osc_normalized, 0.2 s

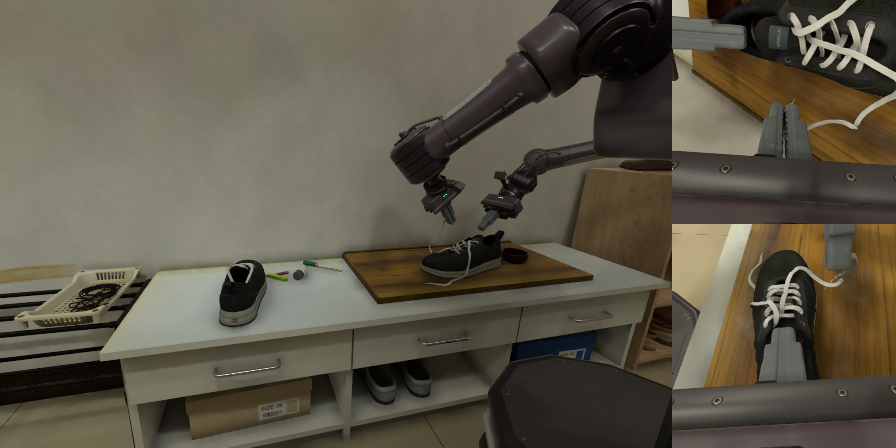R 498 5 556, -15 75 -64, 98 19 0, 0. L 539 94 573, 14 -56 -81, -15 80 -58, 2. Base. Camera -331 704 808, 94 -25 -25, -25 -97 2

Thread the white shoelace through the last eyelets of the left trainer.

[0.000, 0.000, 0.000, 0.000, 0.000, 0.000, 0.99, -0.047, -0.081, -0.080, -0.016, 0.035, 0.043, 0.92, 0.000, 0.000, 0.000]
